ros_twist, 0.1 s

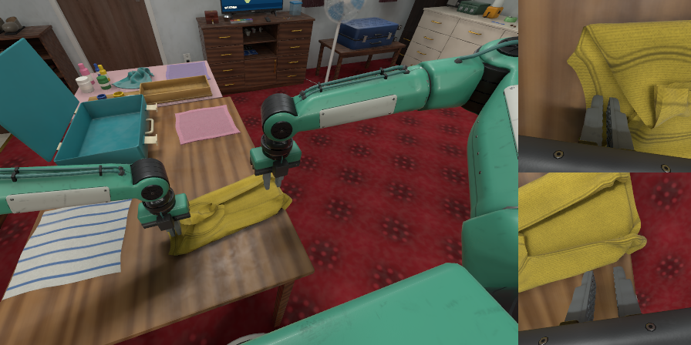R 493 -179 125, 6 0 -100, 0 -100 0, 21. L 500 100 15, -1 1 -100, -1 -100 -1, 6. Base. Head -18 46. Camera 132 -25 569, 66 -21 -72, -31 -95 0

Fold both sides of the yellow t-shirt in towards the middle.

right_twist: {linear: {x: 0.000, y: 0.000, z: 0.000}, angular: {x: 0.00, y: 0.00, z: 0.00}}
right_gripper: {position: 0.021}
left_twist: {linear: {x: 0.017, y: 0.025, z: -0.002}, angular: {x: 0.00, y: 0.00, z: 0.00}}
left_gripper: {position: 0.008}
cmd_vel: {linear: {x: 0.000, y: 0.000}, angular: {z: 0.00}}
head: {pan: 0.00, tilt: 0.00}
